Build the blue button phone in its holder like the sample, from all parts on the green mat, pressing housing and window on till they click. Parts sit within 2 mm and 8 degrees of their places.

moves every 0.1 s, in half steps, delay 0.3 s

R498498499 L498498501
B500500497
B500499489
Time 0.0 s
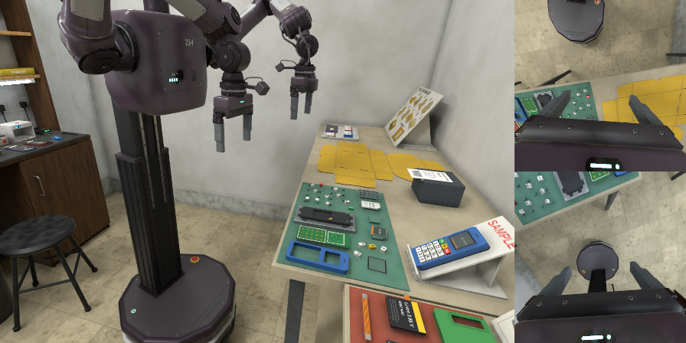C524 R486557427500600500448500415110e436455381 L539549488500600500552500586110e511452553

R496500501 L496498499 B501498479
B502497468
B502496458
B502495449
B502494441
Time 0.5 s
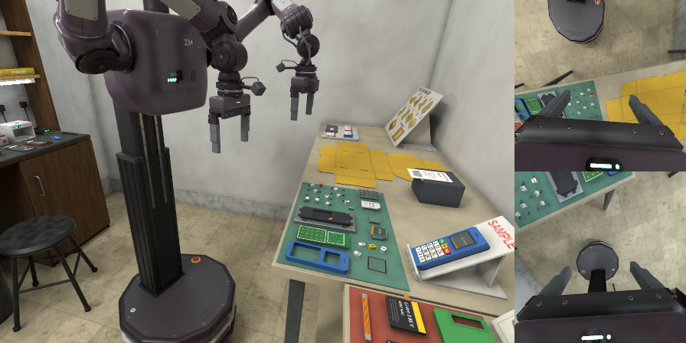C524 R482557422500600500443500418110e429455379 L539549480500600500557500582110e515452546

B502493435
B503493430
B503493425
B503493422
B503492422
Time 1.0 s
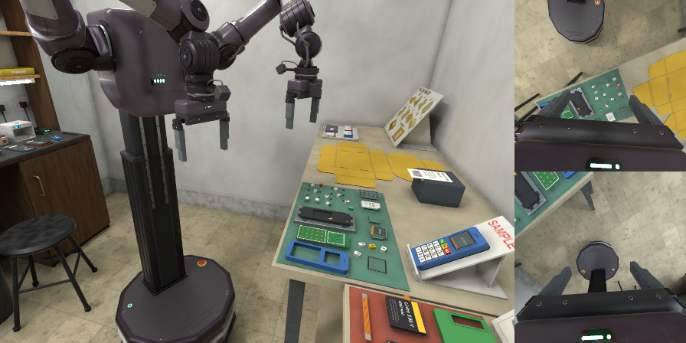C524 R464557405500600501426500433110e403455375 L532549448500600500574500567110e525452518

B503492422
B503493424
B502493427
B502493432
B502494438
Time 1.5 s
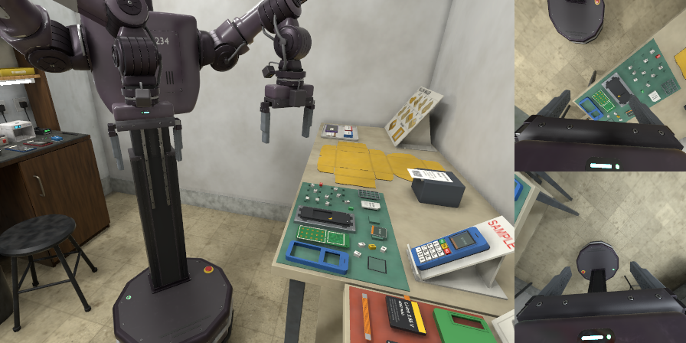C524 R436557389500600501409500458110e369455379 L514549410500600500591500542110e528452480

B502495445
B502496454
B502497463
B501497473
B501498484
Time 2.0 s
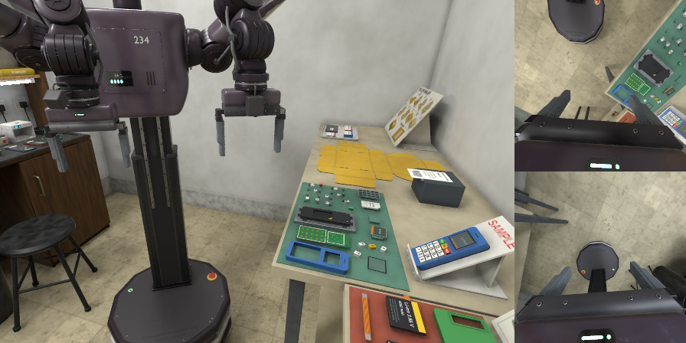C524 R413557384500600501402500479110e345455389 L493549387500600500598500521110e523452452

hold
hold
B500500500
L502498501
L512496499
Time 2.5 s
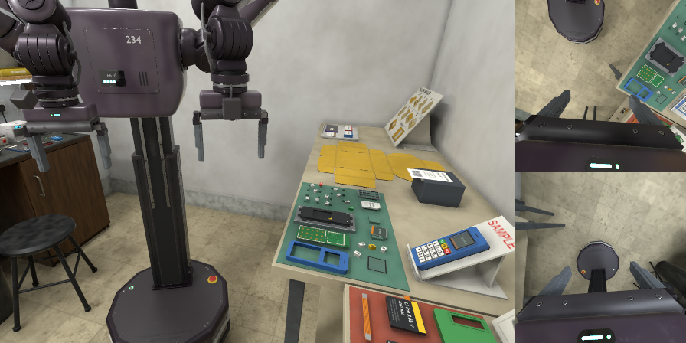C524 R407557383500600501401500485110e340455392 L488549382500600500599500516110e520452445

L530494496498502499500
L554492493495504497500
L577488493493504496500e509500526
L597488498495506495500e512500534
L612488506495508495500e515504539
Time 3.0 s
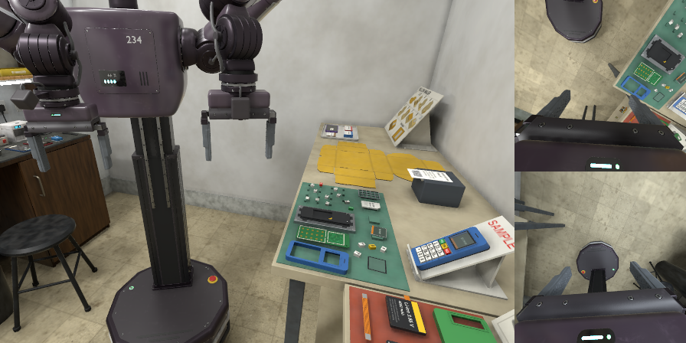C524 R407557383500600501401500485110e340455392 L495548380501600498599500514110e522453448

L625492515495508495500e519510545
L632498528495510495500e521516546
L636504541496512495500
L631514555498514494500
L624524567501516496500
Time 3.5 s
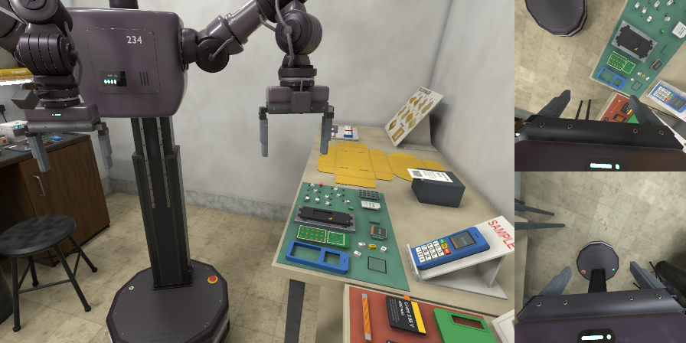C524 R407557383500600501401500485110e340455392 L527547383503600493600497506110e527455461

L612532575503518497500e519532538
L597540579506518498500e518536534
L581546581506520500500e516538529
L563548578506520500500e515538525
L548548570506518500500e514534519
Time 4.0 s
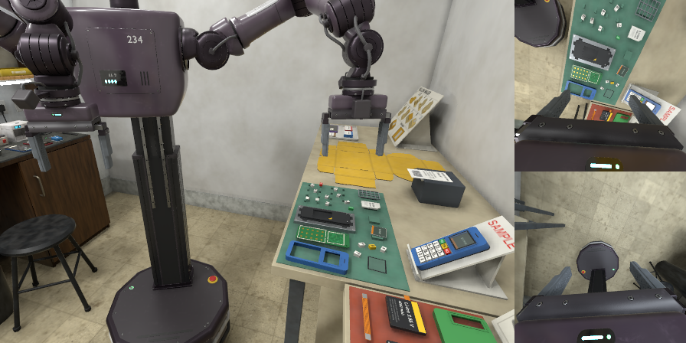C524 R407557383500600501401500485110e339455392 L559554401504600493599496490110e533464474

L535542561507518502500e511530511
L524534549507514502500e510526506
L514526536504510501500e507522504
L506516523502506501500e506516500
L501504510502504499500
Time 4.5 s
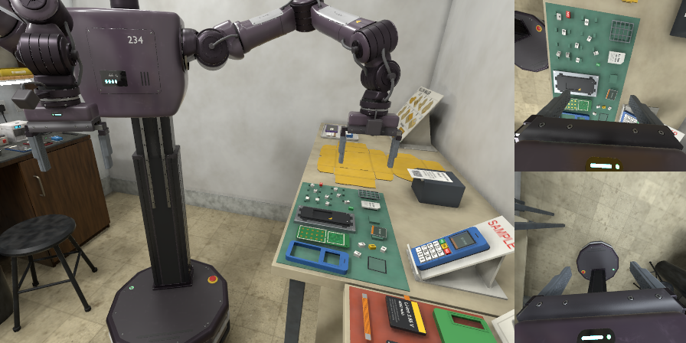C524 R407557383500600501401500485110e339455392 L573567419500600499596499473110e535472480

L497500505
L497498503500500500500
hold
L497498503500500500460
L499494502500500500460
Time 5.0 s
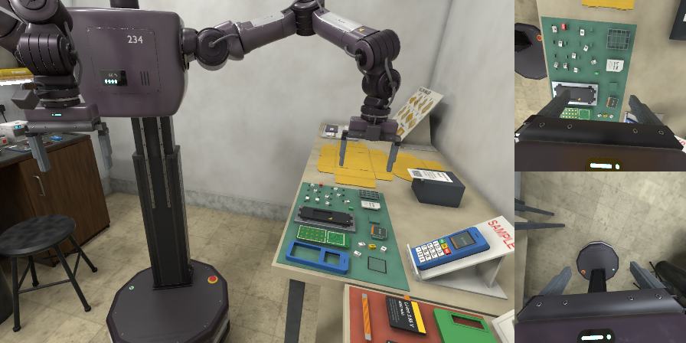C524 R407557383500600501401500485110e339455392 L574569422500600500595500470110e536473481

L501486504500500500460
L507484509
L511488511
L516496514499498498460
L521504515499498498473
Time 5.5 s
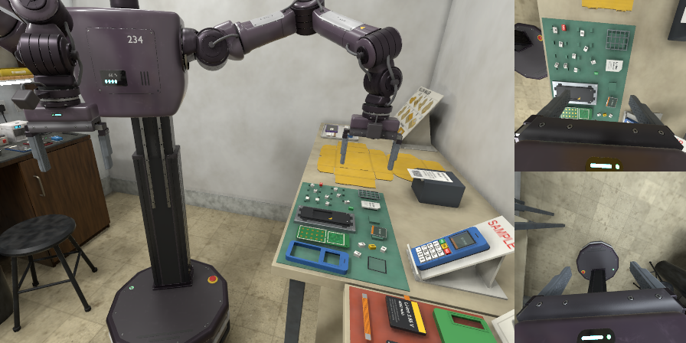C524 R407557383500600501401500485110e339455392 L575568422500600500595500470099e536473481

L523514514
L523524516
L523536516
L521546517500498500500
L518560514
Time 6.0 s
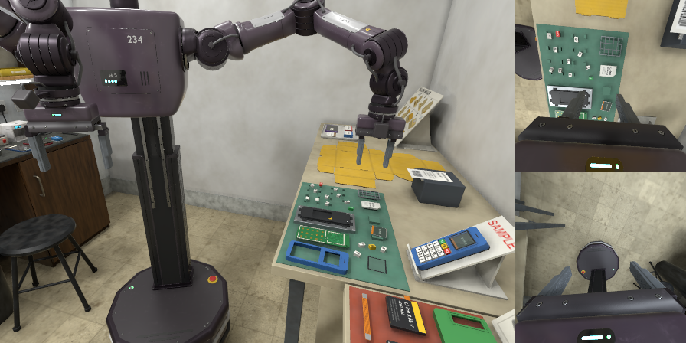C524 R407557383500600501401500485110e339455392 L581570426500600500596500471058e536474480

L516574512
L513592511
L508606508
L502578506
L497530505
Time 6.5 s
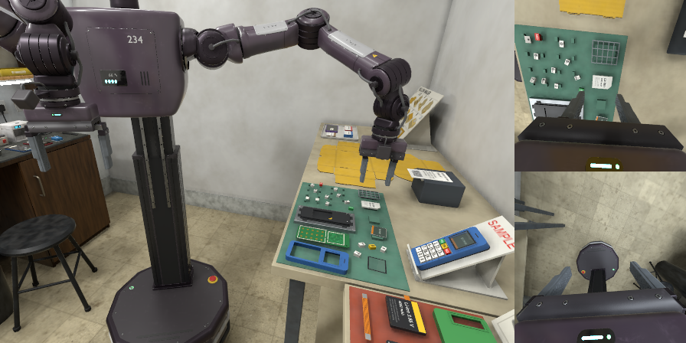C524 R407557383500600501401500485110e339455392 L587590429500600500596500472058e540486477

L496500501
hold
hold
L497502503
L497510503498500501500
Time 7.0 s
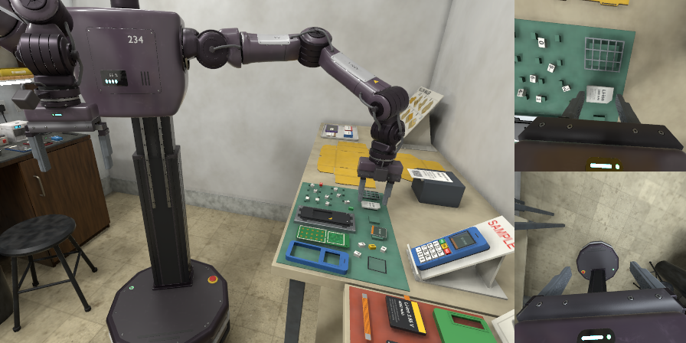C524 R407557383500600501401500485110e339455392 L587600429500600500596500472058e541495476

L495510504
L495506504
L495502504
hold
hold
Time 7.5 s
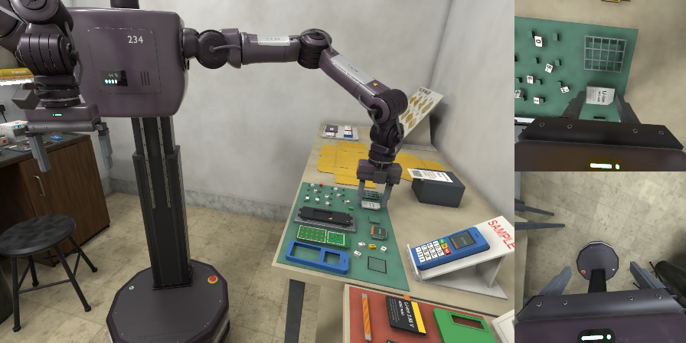C524 R407557383500600501401500485110e339455392 L587602429500600499596500472058e541496476

L497498503499500498489
hold
hold
hold
hold
hold
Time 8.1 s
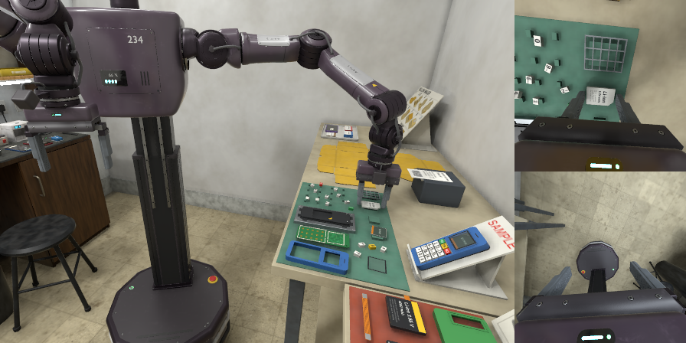C524 R407557383500600501401500485110e339455392 L587603429500600499596500472052e541496476

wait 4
L495494505
L493494506
L493494506
hold
hold
hold
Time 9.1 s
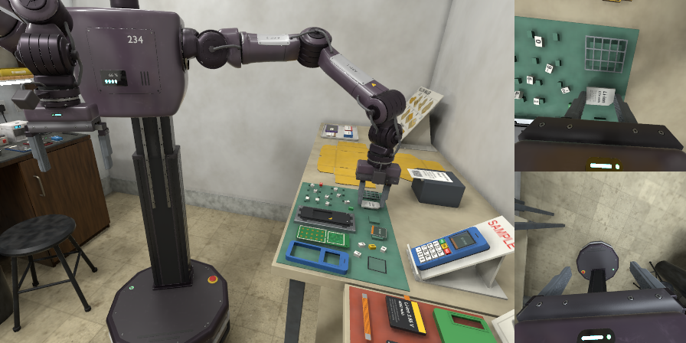C524 R407557383500600501401500485110e339455392 L587602429500600499596500472051e541494476

L497488503
L494478502
L480470495
L462468490
L436472478
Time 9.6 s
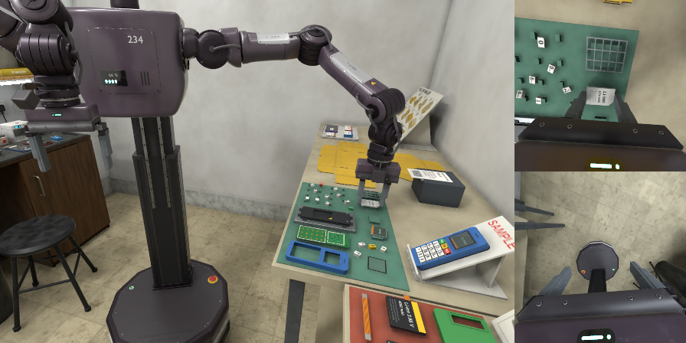C524 R407557383500600501401500485110e339455392 L586600429500600499596500472051e541492476

L413480470
L399490464
L394496461
L398502462
L408508467501500502500
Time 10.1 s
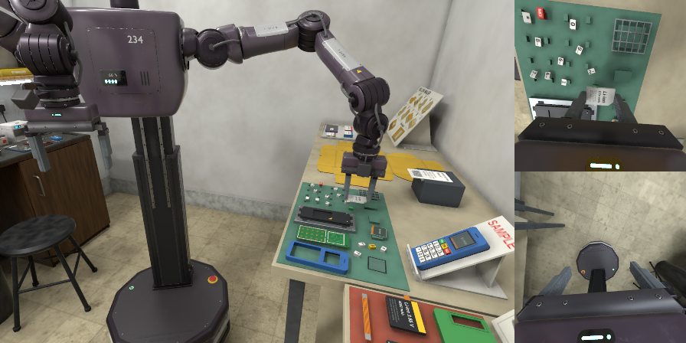C524 R407557383500600501401500485110e339455392 L568595422501600499596499472051e539483478

L429512474
L452514484
L474510495
L490504501
L497502503
